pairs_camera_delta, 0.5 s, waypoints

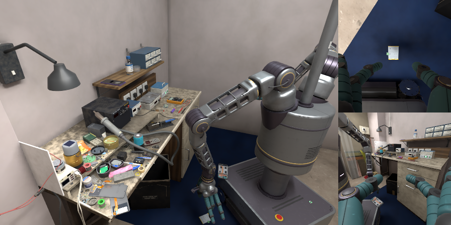R 699 -146 1732, -92 18 -34, -39 -43 81, 74, tips 0 -53 232, 37 161 210, 0 50 235, -37 164 207. L 268 668 1520, 2 88 47, -40 -43 81, 97, tips 0 73 232, 37 -157 213, 0 -52 234, -37 -164 207. Camera 1503, -1 -88 -47

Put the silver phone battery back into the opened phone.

R: position x=-1 y=+0 z=+0 rotation rx=-0.2 ry=-0.2 rz=-0.1 grip=-1 thumb thumb_x=+0 thumb_y=+0 thumb_z=+0 index index_x=+0 index_y=+3 index_z=-3 middle middle_x=+0 middle_y=+1 middle_z=+0 ring ring_x=+0 ring_y=+0 ring_z=-1 | L: position x=+0 y=+25 z=+7 rotation rx=+0.1 ry=-0.6 rz=+0.3 grip=-31 thumb thumb_x=+0 thumb_y=-21 thumb_z=+0 index index_x=+0 index_y=-7 index_z=-7 middle middle_x=+0 middle_y=+12 middle_z=-18 ring ring_x=+0 ring_y=+0 ring_z=+0
